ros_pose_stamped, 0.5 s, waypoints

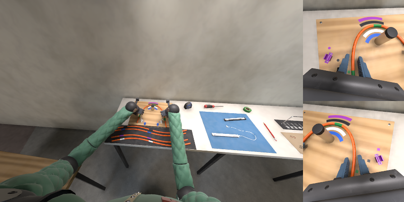R 771 -56 26, 51 26 -82, 46 -89 0, 26. L 775 155 27, 53 -22 -82, -39 -92 0, 26. Camera 144 9 750, 74 6 -68, 8 -100 0
right_pose: {position: {x: 0.7708, y: -0.0562, z: 0.0261}, orientation: {x: -0.925, y: -0.229, z: -0.294, w: 0.071}}
right_gripper: {position: 0.0261}
left_pose: {position: {x: 0.7754, y: 0.1546, z: 0.0266}, orientation: {x: 0.935, y: -0.190, z: 0.295, w: 0.060}}
left_gripper: {position: 0.0261}

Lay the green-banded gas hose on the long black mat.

right_pose: {position: {x: 0.7707, y: -0.0555, z: 0.0257}, orientation: {x: -0.925, y: -0.229, z: -0.294, w: 0.070}}
right_gripper: {position: 0.0001}
left_pose: {position: {x: 0.7753, y: 0.1551, z: 0.0262}, orientation: {x: 0.935, y: -0.190, z: 0.295, w: 0.060}}
left_gripper: {position: 0.0001}
